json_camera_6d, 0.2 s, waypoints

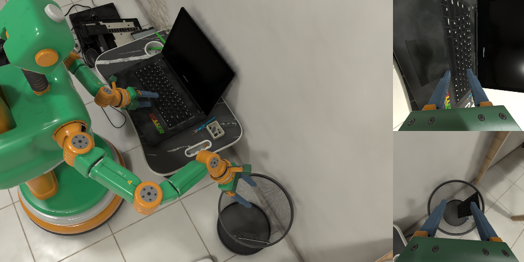R 167 197 1284, 59 50 63, -27 86 -44, 60. L -170 -118 1557, 61 -2 79, 61 -63 -48, 40. Camera 1649, 6 -45 -89
{"right": {"position": [0.167, 0.197, 1.284], "rotation": [0.760, -0.089, -0.644, -0.269, 0.859, -0.436], "gripper": 0.060}, "left": {"position": [-0.170, -0.118, 1.557], "rotation": [-0.508, -0.775, 0.375, 0.606, -0.632, -0.483], "gripper": 0.040}}

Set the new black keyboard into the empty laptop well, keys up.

{"right": {"position": [0.167, 0.197, 1.284], "rotation": [0.760, -0.089, -0.644, -0.269, 0.859, -0.436], "gripper": 0.060}, "left": {"position": [-0.166, -0.126, 1.553], "rotation": [-0.509, -0.772, 0.380, 0.636, -0.635, -0.439], "gripper": 0.000}}
